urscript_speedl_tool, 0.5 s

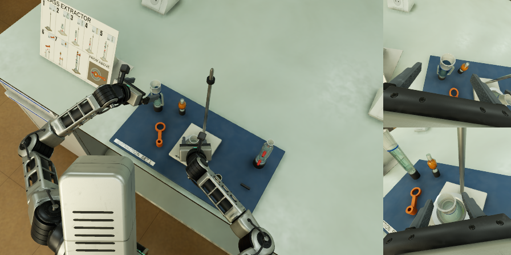R 38 1086 536, -4 60 80, 100 0 4, 64. L -151 967 689, 46 65 61, 79 0 -61, 110. Camera 1193, 2 88 48, 100 -3 0

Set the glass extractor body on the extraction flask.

speedl(in_tool([-0.013, 0.012, -0.105, -0.02, -0.04, 0.01]), a=5) # right
rq_move(107) # right
speedl(in_tool([0.002, 0.001, 0.090, 0.00, 0.02, 0.00]), a=5) # left
rq_move(87) # left
